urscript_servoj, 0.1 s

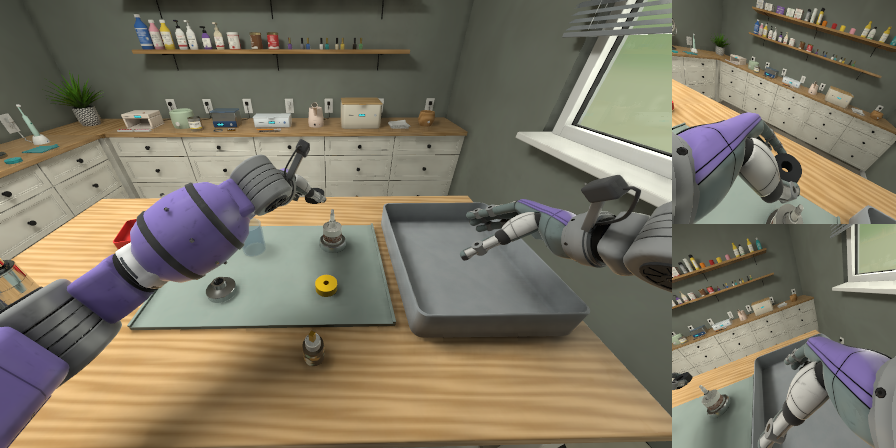R joints 63 80 -34 129 52 -45 103, 520 -228 174, 36 68 -64, 88 -47 0, 96, tips 15 -12 123, 21 106 124, 4 106 125, -12 107 122. L joints 88 28 -54 93 21 -68 111, 698 62 154, 50 -59 -63, -77 -64 0, 28, tips 15 -16 124, 15 -73 126, 7 -45 63, -10 -43 56. Torso joints 418. Base. Head 1 35. Camera 179 1 435, 81 1 -58, 1 -100 0
servoj([1.0932, 1.4028, -0.5948, 2.2491, 0.9057, -0.7843, 1.7893]) # right
rq_move(0) # right
set_thumb([0.015, -0.012, 0.123]) # right
set_index([0.021, 0.106, 0.124]) # right
set_middle([0.004, 0.106, 0.125]) # right
set_ring([-0.012, 0.107, 0.122]) # right
servoj([1.5421, 0.4905, -0.9495, 1.6295, 0.3747, -1.1840, 1.9425]) # left
rq_move(182) # left
set_thumb([0.015, -0.016, 0.124]) # left
set_index([0.015, -0.073, 0.126]) # left
set_middle([0.007, -0.045, 0.063]) # left
set_ring([-0.010, -0.043, 0.056]) # left
set_torso([0.418])
set_base([0.000, 0.000, 0.0000])
set_head([0.0127, 0.6188])

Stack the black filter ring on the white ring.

servoj([1.0912, 1.4043, -0.5955, 2.2479, 0.9055, -0.7811, 1.7892]) # right
set_ring([-0.013, 0.107, 0.122]) # right
servoj([1.5539, 0.4771, -0.9784, 1.6332, 0.3622, -1.1958, 1.9742]) # left
rq_move(223) # left
set_thumb([0.016, -0.025, 0.123]) # left
set_index([0.016, -0.064, 0.124]) # left
set_middle([0.007, -0.045, 0.064]) # left
set_head([0.0116, 0.6173])
